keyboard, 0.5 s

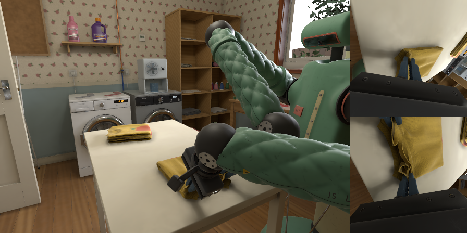R 148 309 536, -41 78 47, -37 -62 69, 4. L 38 309 477, -20 79 59, -37 -61 70, 6. Camera 343, 0 24 97, 100 2 0

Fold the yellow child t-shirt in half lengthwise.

R> d1 r1 k1 z30 L> r1 k1 z28
